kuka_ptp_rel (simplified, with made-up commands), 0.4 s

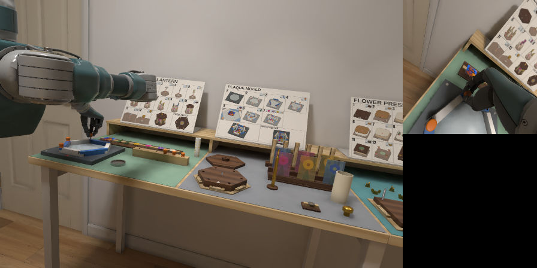R joints 89 -1 -99 98 -133 82 -85, 479 214 63, 5 2 -100, 98 18 5, 7, tips 15 35 124, 24 55 126, 7 57 125, -10 43 56, -22 42 51. Torso joints 663. Base. Camera -257 -688 334, 89 41 -20, 44 -89 10

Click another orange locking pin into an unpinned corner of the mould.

PTP_REL {A1 -0.57, A2 -0.13, A3 -0.63, A4 -0.46, A5 -0.60, A6 -0.56, A7 0.21}
GRIP(0.0)
